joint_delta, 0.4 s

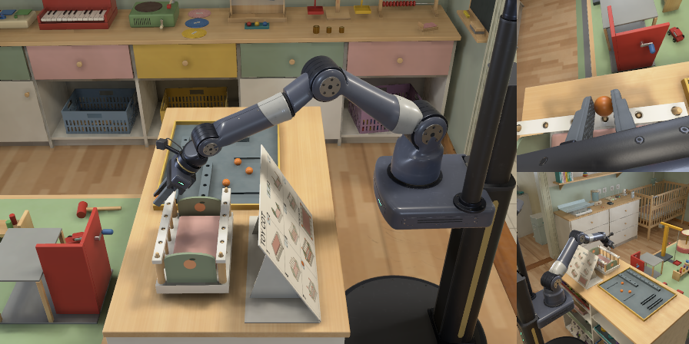R joints -15 63 44 -10 34 16, 805 180 192, 64 7 -77, 10 -99 -1, 24. Torso joints 589. Base. Camera 532 1481 1196, 0 -81 -58, -100 1 -2

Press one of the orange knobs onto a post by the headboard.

R416553386450572587476 B500500500
